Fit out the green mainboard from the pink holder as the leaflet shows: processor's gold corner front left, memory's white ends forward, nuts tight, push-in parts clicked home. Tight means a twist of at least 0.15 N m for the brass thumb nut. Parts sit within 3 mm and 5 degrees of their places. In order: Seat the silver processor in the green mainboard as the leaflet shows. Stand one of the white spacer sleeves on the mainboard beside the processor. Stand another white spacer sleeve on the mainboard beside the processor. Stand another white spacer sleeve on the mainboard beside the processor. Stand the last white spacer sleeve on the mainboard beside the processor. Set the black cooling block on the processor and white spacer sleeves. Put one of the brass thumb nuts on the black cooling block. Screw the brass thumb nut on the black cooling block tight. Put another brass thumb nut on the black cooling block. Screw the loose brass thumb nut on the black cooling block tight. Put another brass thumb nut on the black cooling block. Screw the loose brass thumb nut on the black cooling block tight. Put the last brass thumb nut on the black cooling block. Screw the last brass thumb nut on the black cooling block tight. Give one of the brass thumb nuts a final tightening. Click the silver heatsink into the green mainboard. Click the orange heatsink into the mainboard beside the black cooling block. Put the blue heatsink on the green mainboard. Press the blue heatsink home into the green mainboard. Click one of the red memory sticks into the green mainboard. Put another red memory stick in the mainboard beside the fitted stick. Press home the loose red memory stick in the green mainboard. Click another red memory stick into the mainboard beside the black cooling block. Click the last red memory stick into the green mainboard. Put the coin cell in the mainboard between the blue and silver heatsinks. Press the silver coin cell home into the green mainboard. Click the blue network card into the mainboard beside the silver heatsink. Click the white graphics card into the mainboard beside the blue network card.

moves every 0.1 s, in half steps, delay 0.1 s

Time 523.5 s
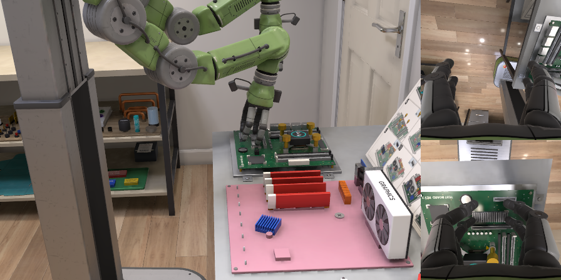C524 R522639565474597500499500600044t518470647i518530646m482536647r482461647e475576521 L543607632500600500506500400126t518574647i518426647m482426647r482574647e476572608

R500492494
R500492494
Rm500457484
hold
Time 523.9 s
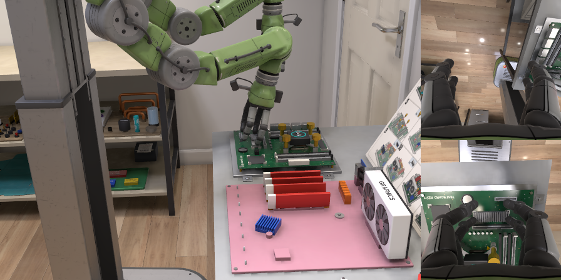C524 R522638564473596500499500600044t518470647i518530646m482537648r482463648e475577521 L544607632500600500506500400126t518574647i518426647m482426647r482574647e476571608

hold
Rt500495500i500505500m500460485r500539486
Rt500490500i500510500m500465488r500534488
Rt500489500i500511500m500467489r500531489
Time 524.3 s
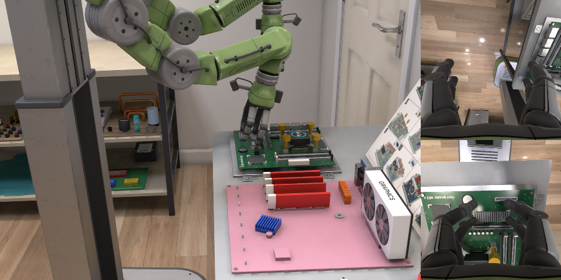C524 R522638564473596500499500600049t518468647i518532646m482538648r482463648e475576520 L544607632500600500506500400126t518574647i518426647m482426647r482574647e476571608

Rm500469489r500530490
Rm500470490r500529490
Rm500471490r500528490
Rr500527491
Rm500472491r500525491
Rm500473491r500524492
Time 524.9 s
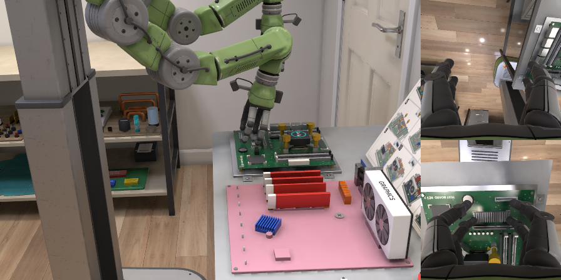C524 R522638564473596500499500600067t518458647i518541646m482538647r482463647e475576520 L544607632500600500506500400126t518574647i518426647m482426647r482574647e476571607

Rm500474491
R499492499m500475492r500523492
Rr500522493
Rm500476493r500521493
Rm500477493r500520494
Rm500493498r500502500
Rm500518505r500482505
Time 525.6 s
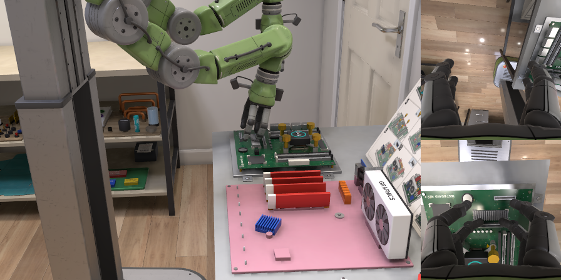C524 R523637564473596500499500600067t518458647i518541646m482519641r482480641e475576521 L544607632500600500506500400126t518574647i518426647m482426647r482574647e476571607

Rm500523506r500479505
R497502497m500518503r500485503
R497502497m500509501r500492501
hold
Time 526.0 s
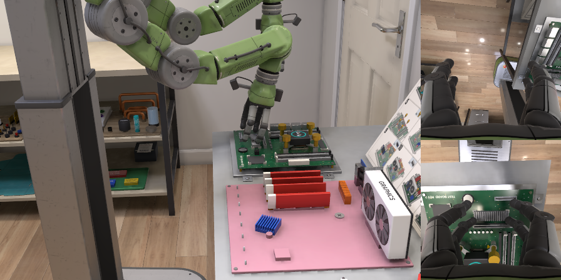C524 R522638564473596500499500600067t518458647i518541646m482538646r482461646e475576520 L544607632500600500506500400126t518574647i518426647m482426647r482574647e476571608

R496500498
hold
hold
R500482494t500495500i500505500m500505500r500495500
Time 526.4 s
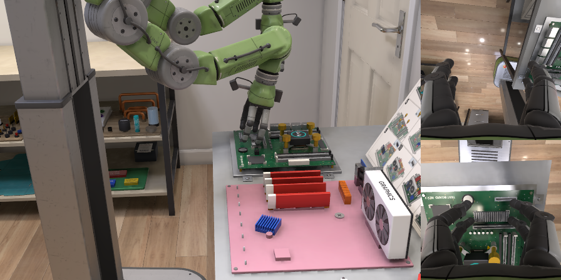C524 R522638564473596500499500600067t518458647i518541646m482541647r482458647e475576520 L544607632500600500506500400126t518574647i518426647m482426647r482574647e476571608

R505464487
R518454467
R532458443
R546466423499500501500
